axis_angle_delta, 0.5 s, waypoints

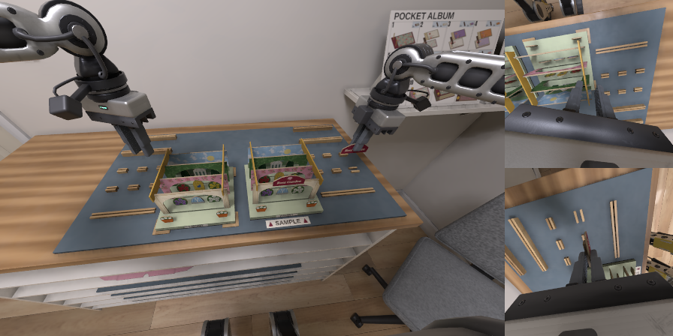R 476 -346 997, 1 5 -100, -100 -1 -1, 9. L 440 212 1057, -4 0 -100, 36 93 -1, 24. Base. Head -6 46. Camera 120 -8 1300, 69 -7 -72, -10 -100 0

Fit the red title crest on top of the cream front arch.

right position: -2.6 11.7 3.1; rotation: 0.61 0.79 0.04 0.2; gripper: 0.0
left position: -1.6 3.8 2.6; rotation: 0.00 -0.02 -1.00 20.9; gripper: 4.2
base: 0.0 0.0 0.0
